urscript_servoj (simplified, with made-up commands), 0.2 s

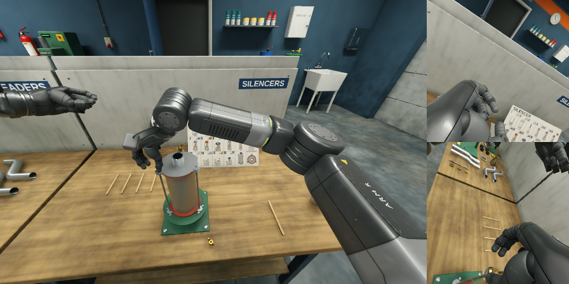R joints 98 6 -77 88 80 -69 24, 450 149 315, 1 1 -100, 50 87 1, 32, tips 13 23 125, 24 70 125, 6 70 125, -10 40 66, -21 39 59. L joints 61 45 -6 89 76 -72 61, 591 312 470, 32 -88 -34, -94 -34 0, 7, tips 18 -31 107, 18 -63 108, 7 -44 74, -10 -40 66, -22 -39 59. Torso joints 279. Base. Head -5 31. Camera 109 -6 628, 82 -7 -56, -9 -100 1
right: servoj([1.7176, 0.1116, -1.3376, 1.5350, 1.3983, -1.2063, 0.4126])
right: rq_move(169)
right: set_thumb([0.013, 0.023, 0.125])
right: set_index([0.024, 0.070, 0.125])
right: set_middle([0.006, 0.070, 0.125])
right: set_ring([-0.010, 0.040, 0.066])
right: set_little([-0.021, 0.039, 0.059])
left: servoj([1.0625, 0.7927, -0.1066, 1.5474, 1.3287, -1.2568, 1.0705])
left: rq_move(236)
left: set_thumb([0.018, -0.031, 0.107])
left: set_index([0.018, -0.063, 0.108])
left: set_middle([0.007, -0.044, 0.074])
left: set_ring([-0.010, -0.040, 0.066])
left: set_little([-0.022, -0.039, 0.059])
set_torso([0.279])
set_base([0.000, 0.000, 0.0000])
set_head([-0.0871, 0.5472])

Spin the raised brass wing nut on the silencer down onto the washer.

right: servoj([1.7193, 0.0579, -1.3358, 1.4665, 1.3947, -1.2044, 0.3960])
right: set_thumb([0.015, 0.023, 0.125])
right: set_little([-0.021, 0.040, 0.059])
left: servoj([1.0648, 0.7920, -0.1080, 1.5450, 1.3280, -1.2569, 1.0702])
left: rq_move(235)
left: set_thumb([0.017, -0.031, 0.107])
left: set_index([0.019, -0.064, 0.108])
left: set_little([-0.021, -0.040, 0.059])
set_base([0.000, 0.000, 0.0004])
set_head([-0.0857, 0.5471])
